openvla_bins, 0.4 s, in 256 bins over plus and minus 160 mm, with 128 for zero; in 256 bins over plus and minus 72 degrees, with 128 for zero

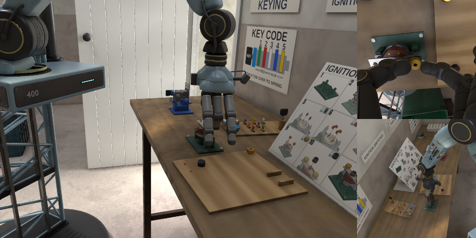R 93 19 855, -4 94 33, 14 33 -93, 14, tips 0 -21 159, 30 103 172, 0 16 160, -30 104 172. Camera 376, 3 -94 -33

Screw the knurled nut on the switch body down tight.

127 128 129 127 168 142 0 128 128 128 128 124 129 128 128 128 128 124 130
